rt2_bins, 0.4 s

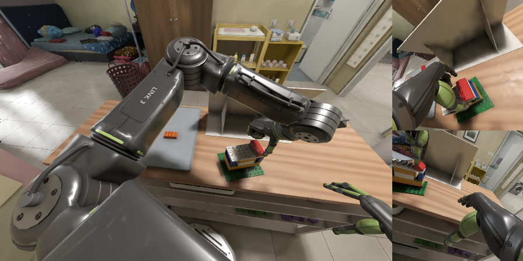R 392 -242 72, 15 39 -91, 91 31 28, 96, tips 15 -12 123, 21 106 124, 4 106 125, -13 107 122, -28 104 102. L 457 11 133, -2 1 -100, -74 -67 1, 51, tips 15 -1 124, 14 -91 125, 6 -42 71, -10 -40 62, -22 -40 56. Base. Head 33 47. Camera 88 42 509, 57 38 -73, 55 -84 0

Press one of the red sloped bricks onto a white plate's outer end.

0 128 128 128 128 128 128 0 128 128 128 128 128 128 128 128 128 128 128 128 128 128 128 154 147 134 135 120 128 120 128 128 128 128 128 128 128 128 129 128 128 129 128 128 129 128 128 128 128 128
